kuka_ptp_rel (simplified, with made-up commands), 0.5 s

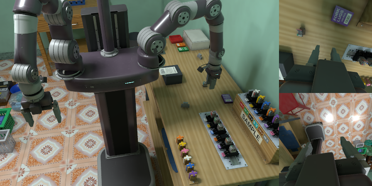R joints 20 -10 41 116 0 34 -20, 305 -278 325, 0 0 -100, 0 -100 0, 94. L joints 104 51 27 88 3 14 -16, -33 562 101, 1 0 -100, 100 1 1, 39. Torso joints 856. Base. Camera 985 2 985, -75 10 -65, 16 99 -3

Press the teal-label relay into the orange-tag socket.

R: PTP_REL {A1 -0.02, A2 0.08, A3 0.00, A4 -0.08, A5 -0.01, A6 0.02, A7 0.02}
L: PTP_REL {A1 10.95, A2 9.80, A3 -5.32, A4 -12.96, A5 -0.29, A6 8.49, A7 -10.66}
